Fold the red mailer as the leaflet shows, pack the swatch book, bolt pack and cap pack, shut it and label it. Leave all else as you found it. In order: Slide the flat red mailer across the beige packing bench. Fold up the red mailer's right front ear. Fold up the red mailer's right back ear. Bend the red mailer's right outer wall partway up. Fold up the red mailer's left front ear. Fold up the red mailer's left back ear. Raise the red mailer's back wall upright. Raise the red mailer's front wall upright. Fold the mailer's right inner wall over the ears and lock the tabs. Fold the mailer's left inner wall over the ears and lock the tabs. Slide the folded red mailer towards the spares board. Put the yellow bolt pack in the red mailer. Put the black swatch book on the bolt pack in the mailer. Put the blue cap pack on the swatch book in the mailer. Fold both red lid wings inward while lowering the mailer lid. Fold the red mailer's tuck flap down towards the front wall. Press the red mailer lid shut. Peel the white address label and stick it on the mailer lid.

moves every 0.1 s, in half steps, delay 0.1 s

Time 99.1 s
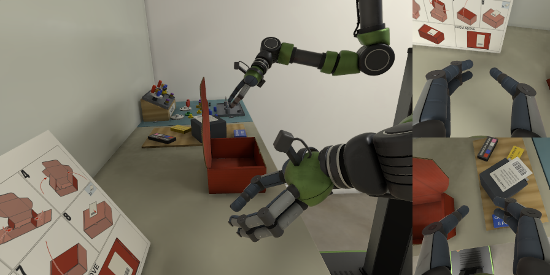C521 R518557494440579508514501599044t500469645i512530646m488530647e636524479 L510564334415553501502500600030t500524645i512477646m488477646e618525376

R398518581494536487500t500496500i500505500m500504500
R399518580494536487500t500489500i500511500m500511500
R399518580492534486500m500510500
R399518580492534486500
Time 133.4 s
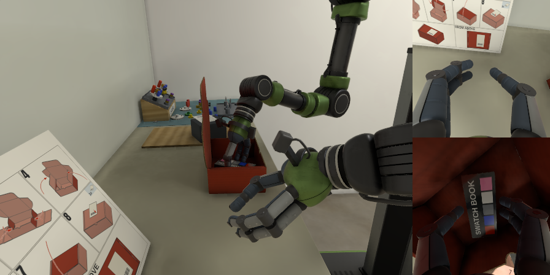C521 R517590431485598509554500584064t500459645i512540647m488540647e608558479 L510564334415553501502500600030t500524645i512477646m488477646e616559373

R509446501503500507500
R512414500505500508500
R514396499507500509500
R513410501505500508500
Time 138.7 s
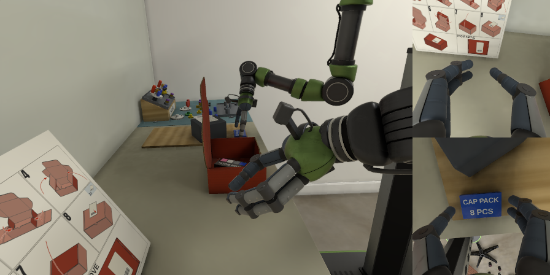C521 R531590508483599501504500600095t500443645i512556647m488556647e618549486 L510554334415553501502500600030t500524645i512477646m488477646e616549373

R499518502
hold
hold
Rt500504500i500497500m500496500
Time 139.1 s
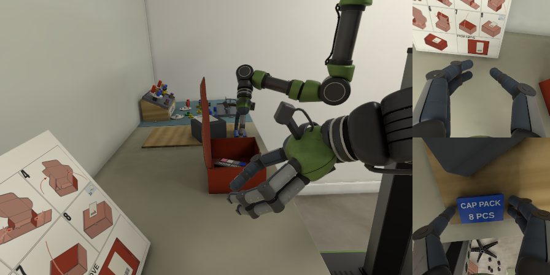C521 R530593508486599502505499600095t500443645i512556647m488556647e615549487 L510554333415553501502500600030t500524645i512477646m488477646e616549373

R502502501497500501500t500512500i500489500m500488500
Rt500512500i500489500
R503502499t500512500i500489500m500487500
Rt500505500i500495500m500487500
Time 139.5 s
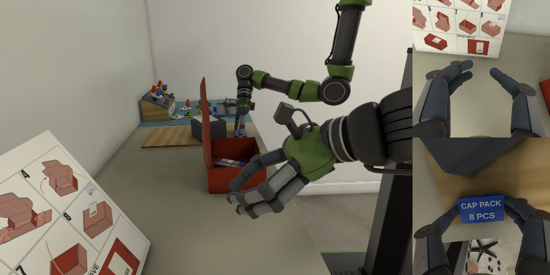C521 R530593508486599502505499600078t500453645i512547647m488550646e615549487 L510554334415553501502500600030t500524645i512477646m488477646e616549373

Rt500499500i500501500m500487501
Rt500507500i500494500m500496501
Rt500516498i500488499m500491500
Rt500523497i500483499m500486500
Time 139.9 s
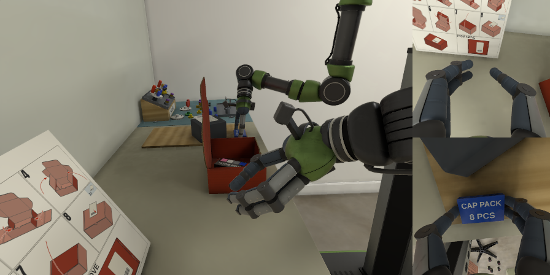C521 R530593508486599502505499600076t500454645i512547647m488548646e615549487 L510554334415553501502500600030t500524645i512477646m488477646e616549373

Ri500482499m500484500
Rt500521497i500480498m500482499
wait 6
R501494498
R501486498
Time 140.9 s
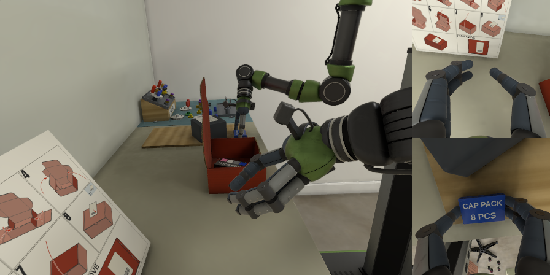C521 R530593508486599502505499600073t500457645i512547647m488547646e615549487 L510554334415553501502500600030t500524645i512477646m488477646e616549373

R501476498
R502474501
R502480501
hold
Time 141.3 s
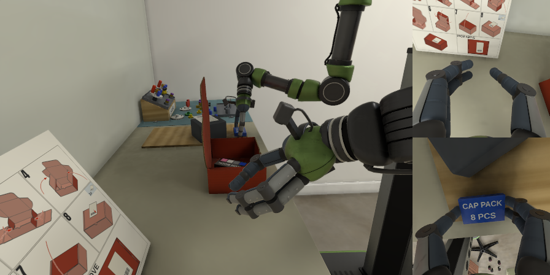C521 R530590508486599501505500600073t500457645i512547647m488547646e615549487 L510554334415553501502500600030t500524645i512477646m488477646e616549373

hold
R503498499
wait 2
R503456499507508511500
R505412499515516523500
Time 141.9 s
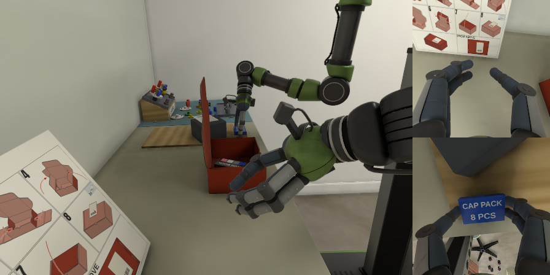C521 R530589508486599501505500600073t500457645i512547647m488547646e615549487 L510554334415553501502500600030t500524645i512477646m488477646e616549373

R515376498519524530500
R530372492518528532500
R541392473512526526500
R540418449508518518500
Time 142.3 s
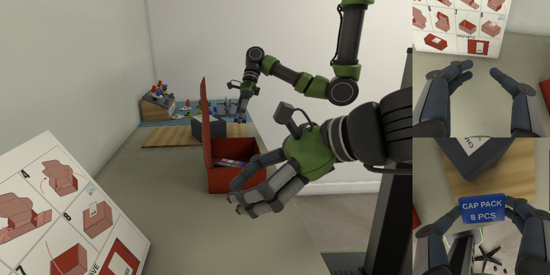C521 R532570508471595514519491598073t500457645i512547647m488547646e625549482 L510554334415553501502500600030t500524645i512477646m488477646e616549373

R506454422501506510500
R465482402496494502500
R435502390494486499500
R426508382493484496500
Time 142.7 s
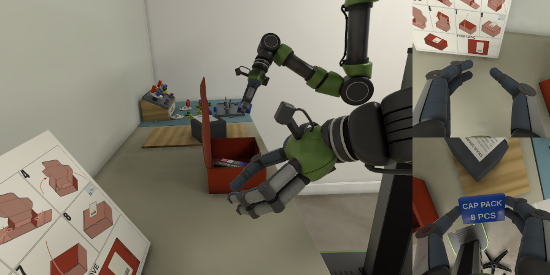C521 R532562495466593516523491597073t500457645i512547647m488547646e627548483 L510554333415553501502500600030t500524645i512477646m488477646e616549373

R435510375493486496500
R450510368491486495500
R470512362492486493500
R486514359492486493500
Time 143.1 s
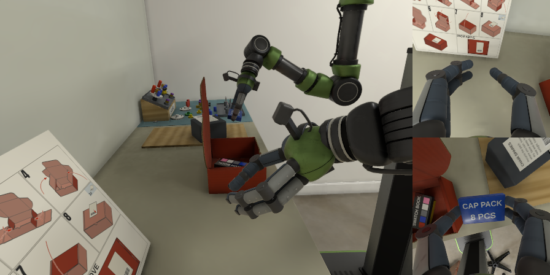C521 R521564474468594510515494599073t500457645i512547647m488547646e618549485 L510554334415553501502500600030t500524645i512477646m488477646e616549373

R494516357492488493500
R494516357491490492500
R494516357492490490500
R494520361493492489500
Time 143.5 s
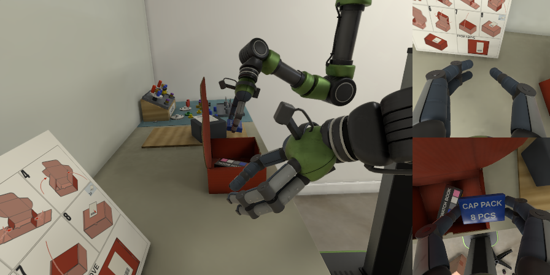C521 R519567450472596505508497600073t500457645i512547647m488547646e612548483 L510554334415553501502500600030t500524645i512477646m488477646e616549373

R494548392495494485500
R493578426496498484500
R494590464496498486500
R493584484498500492500
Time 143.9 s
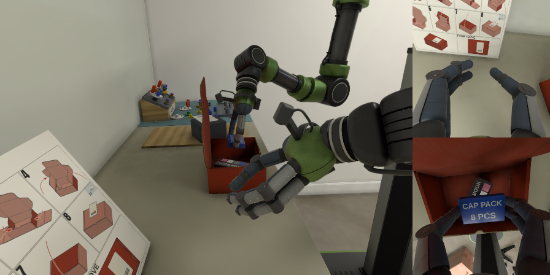C521 R518573433479598502505499600073t500457645i512547647m488547646e606548480 L510554333415553501502500600030t500524645i512477646m488477646e616549373

R497562498
R499542502
hold
R502508501
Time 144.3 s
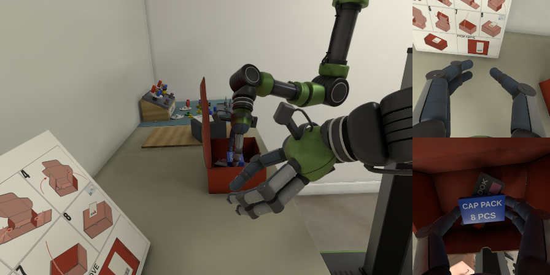C521 R517586431483598501505499600073t500457645i512547647m488547646e606548480 L510554334415553501502500600030t500524645i512477646m488477646e616549373

hold
hold
hold
Rt500510499i500490500m500491500
Rt500501500i500500501m500500501
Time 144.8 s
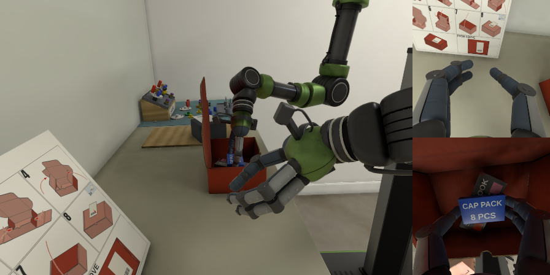C521 R517587431483598501505500600073t500457645i512547647m488547646e606548480 L510554333415553501502500600030t500524645i512477646m488477646e616549373

Rt500499500i500502500m500502500
Rt500498500i500502500m500503500
Rt500497500i500503500m500503500
Rt500490500i500507500m500507500
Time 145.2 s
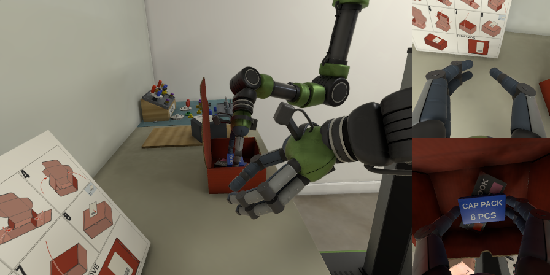C521 R517587431483598501505500600079t500454645i512550647m488551646e606548480 L510554333415553501502500600030t500524645i512477646m488477646e616549373

Rt500489500i500507500m500506500
Rt500493500i500503499m500502500
Ri500499499
Ri500498500
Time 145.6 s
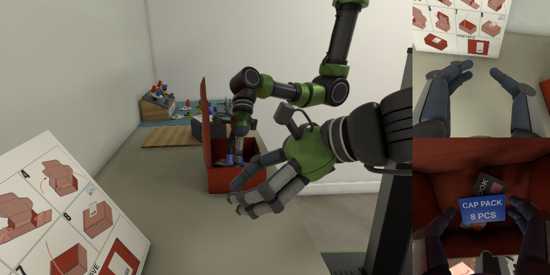C521 R517587431483598501505500600093t500445645i512554646m488555646e606548480 L510554333415553501502500600030t500524645i512477646m488477646e616549373

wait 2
R503482502
R506454501
R509424501
R513406501
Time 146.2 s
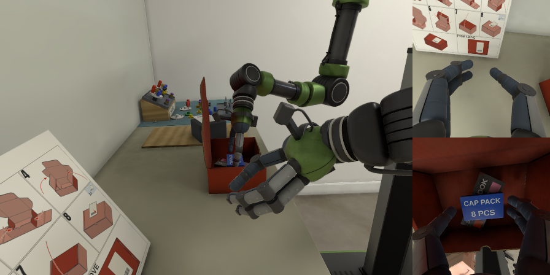C521 R517583431482598501505500600093t500445645i512554647m488555646e606548480 L510554333415553501502500600030t500524645i512477646m488477646e616549373

R517410507498494503500t500510500i500492500m500491500
R517434522495482513500t500513500i500489500m500488500
R517458534492472521500t500513500i500489500m500488500
R518472541491466527500t500513500i500488500m500488500
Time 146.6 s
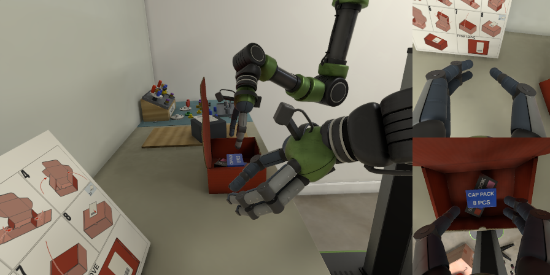C521 R520568433477597497497502600072t500456645i512545647m488544646e607548480 L510554333415553501502500600030t500524645i512477646m488477646e616549373

R517476542492466530500t500512500i500488500m500488500
R516476544491466532500t500512500i500488500m500488500
R514478548490468533500t500505500i500494500m500494500
R512480551490470533500t500504500i500495500m500495500
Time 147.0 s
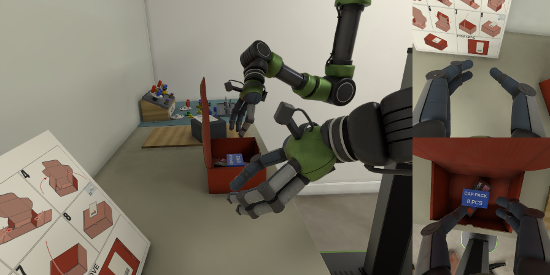C521 R522564440461591486477505597046t500469645i512532647m488532647e616549484 L510554334415553501502500600030t500524645i512477646m488477646e616549373

R507484555489472535500i500498500m500498500
R501488561489474535500t500508499i500493499m500494499
R493492563486476536500t500502500i500497500m500498500
R487498565485478537500t500508498i500493498m500493499
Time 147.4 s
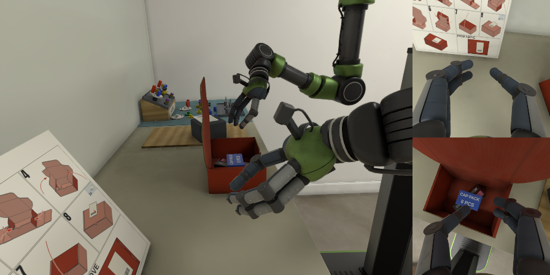C521 R522562449447580473461505592037t500474645i512527646m488528646e625549485 L510554334415553501502500600030t500524645i512477646m488477646e616549373

R481506563484480539500t500497500i500501500m500500501
R478508564483482541500i500501500
R478512561481486540500
R479512559480488542500t500498501m500501500
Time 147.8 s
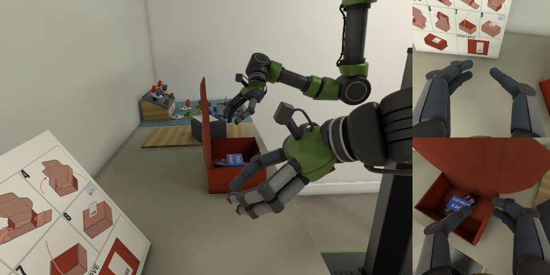C521 R519562458436566460451505587038t500472645i512527646m488527647e628548484 L510554334415553501502500600030t500524645i512477646m488477646e616549373

R478512557480492542500
R478510557480492542500
R477510554478494541500
R478510552478496541500
